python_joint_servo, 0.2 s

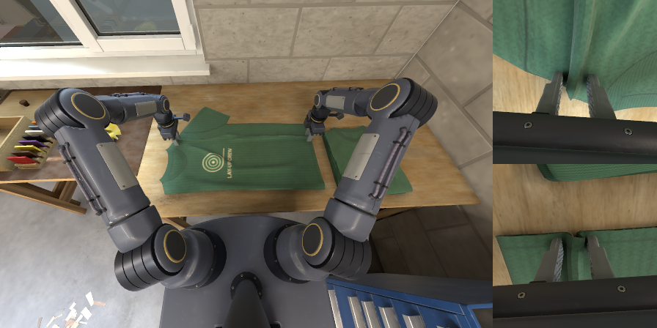R joints 17 52 4 74 -30 52 -86, 564 -327 775, 0 0 -100, -100 0 0, 28. L joints 16 53 8 75 -33 52 -81, 567 305 774, 0 0 -100, -100 0 0, 28. Torso joints 473. Base. Head -2 61. Camera 39 -3 1469, 48 -2 -87, -4 -100 0
right.servo_j([0.291, 0.915, 0.077, 1.299, -0.519, 0.904, -1.494])
right.gripper.move(0.028)
left.servo_j([0.287, 0.926, 0.137, 1.314, -0.583, 0.911, -1.418])
left.gripper.move(0.028)
torso.move(0.473)
base.move(0.000, 0.000, 0.000)
head.move(-0.043, 1.063)

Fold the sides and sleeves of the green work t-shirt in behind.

right.servo_j([0.292, 0.916, 0.076, 1.302, -0.520, 0.900, -1.493])
right.gripper.move(0.026)
left.servo_j([0.286, 0.930, 0.135, 1.311, -0.584, 0.913, -1.415])
left.gripper.move(0.025)
